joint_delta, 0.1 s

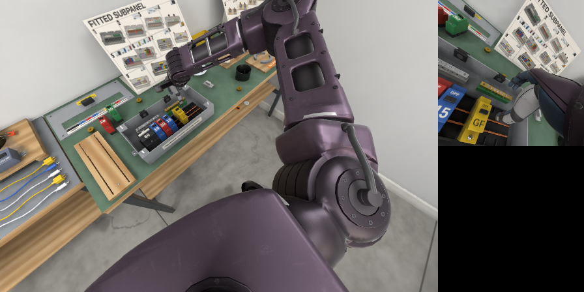R joints 105 34 -123 98 60 -49 77, 580 -111 956, 0 0 -100, 100 7 0, 59, tips 12 4 104, 20 75 105, 6 75 105, -9 34 56, -18 33 50. Torso joints 676. Base. Camera 107 -35 1378, 41 -23 -88, -50 -87 0

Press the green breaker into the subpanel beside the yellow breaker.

R477451516397531478510501t500499500i500500500m500500500r500500500l500500500 B500500500
